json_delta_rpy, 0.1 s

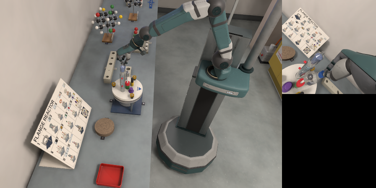R 269 -535 323, 1 -4 -100, 34 -94 4, 0, tips 15 38 125, 17 49 125, 7 43 71. Base. Camera 1177 -126 1173, -64 -20 -74, -35 93 5

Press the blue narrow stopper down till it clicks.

{}
